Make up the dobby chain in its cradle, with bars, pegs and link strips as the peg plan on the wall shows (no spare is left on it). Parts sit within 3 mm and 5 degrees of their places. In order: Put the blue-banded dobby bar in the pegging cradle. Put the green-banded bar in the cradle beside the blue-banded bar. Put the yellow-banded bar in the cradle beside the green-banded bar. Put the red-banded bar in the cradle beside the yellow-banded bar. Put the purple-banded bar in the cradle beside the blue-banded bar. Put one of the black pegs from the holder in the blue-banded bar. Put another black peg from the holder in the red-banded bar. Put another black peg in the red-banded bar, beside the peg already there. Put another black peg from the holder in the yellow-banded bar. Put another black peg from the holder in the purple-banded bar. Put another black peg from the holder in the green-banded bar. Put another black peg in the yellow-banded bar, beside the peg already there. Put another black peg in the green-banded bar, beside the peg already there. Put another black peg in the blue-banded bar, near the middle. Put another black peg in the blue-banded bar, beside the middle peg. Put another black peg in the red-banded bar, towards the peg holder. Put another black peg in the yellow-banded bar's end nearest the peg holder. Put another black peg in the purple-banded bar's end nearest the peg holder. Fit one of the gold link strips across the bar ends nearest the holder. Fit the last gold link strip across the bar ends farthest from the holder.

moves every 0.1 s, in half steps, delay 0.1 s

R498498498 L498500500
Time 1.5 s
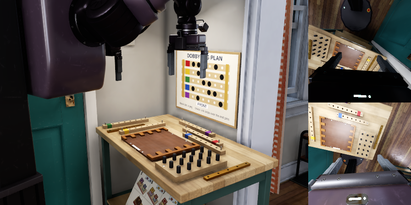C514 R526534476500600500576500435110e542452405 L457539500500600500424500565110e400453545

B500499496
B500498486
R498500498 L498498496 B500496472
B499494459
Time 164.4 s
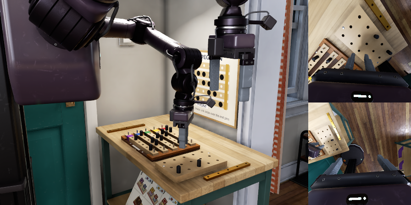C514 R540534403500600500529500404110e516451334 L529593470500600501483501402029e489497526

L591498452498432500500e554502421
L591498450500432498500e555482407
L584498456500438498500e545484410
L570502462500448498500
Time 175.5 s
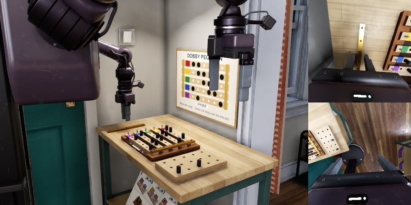C514 R540534403500600500529500404110e516452334 L466597564500600500551500414028e402494548

L500540498
L500550498
L498540498
L498524498
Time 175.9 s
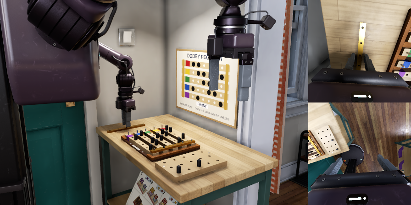C514 R540534404500600500529500404110e516452334 L466607564500600500551500414028e407494550

L498508498
hold
hold
L500498498500500500479
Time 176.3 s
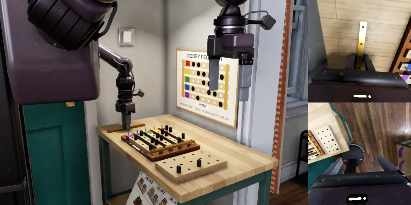C514 R540534403500600500529500404110e516452334 L466608564500600500551500414028e407494550

hold
hold
hold
hold
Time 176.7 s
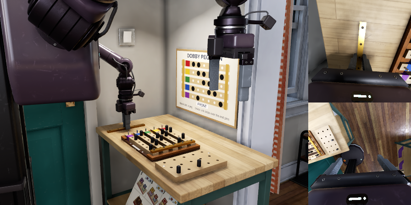C514 R540534403500600500529500404110e516452334 L466608564500600500551500414015e408494550

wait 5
L498498496
hold
hold
hold
L498476498
L500454496
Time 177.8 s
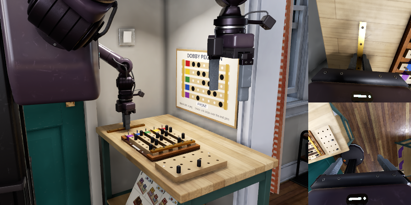C514 R540534404500600500529500404110e516452334 L466606564500600500551500414015e406494550

L507438491
L514432481
L527448466
L541474454
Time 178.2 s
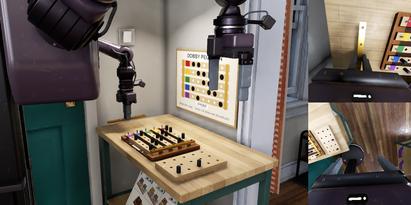C514 R540534403500600500529500404110e516452334 L469594560500600500552500414015e403494548

L556490441
L561496429
L559496429
L552496437
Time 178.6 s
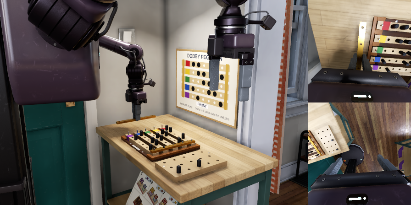C514 R540534404500600500529500404110e516452334 L482593546500600500551500414015e415493552

L539500453
L527504466e544494506
L514512481e534494505
L505520492
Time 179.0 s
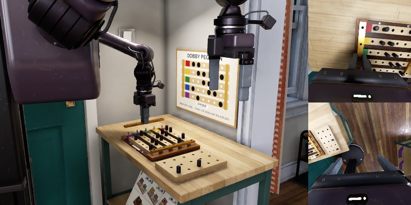C514 R540534403500600500530500404110e516451334 L489595539500600500551500414015e425493554

L498514498
hold
hold
L498496498
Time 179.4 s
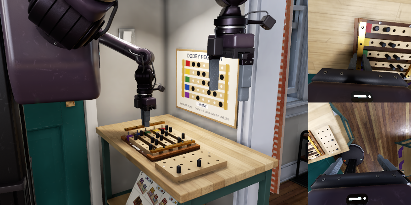C514 R540534404500600500529500404110e516451334 L489597539500600500552500414015e425493554

hold
L500502498
L500506500
L500508500
L500506498
